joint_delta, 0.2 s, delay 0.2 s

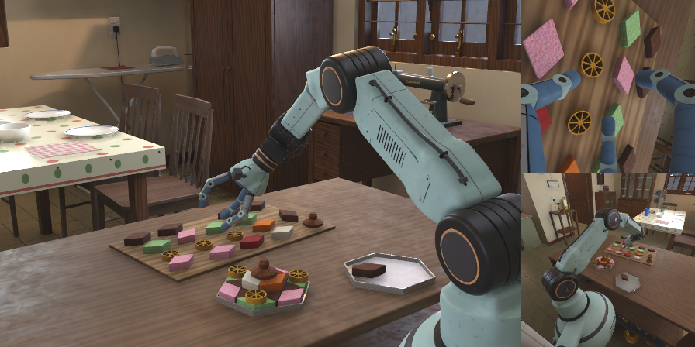R joints 120 57 70 60 58 -44, -249 -676 82, 41 -51 -75, -42 -84 34, 69, tips 0 -42 146, 36 21 147, -37 22 147. Torso joints 154. Base. Camera 846 243 551, -78 -57 -25, -59 81 -1

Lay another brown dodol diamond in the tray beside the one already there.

R436589335529388695501t500499500i500500500m499500500 B500500500
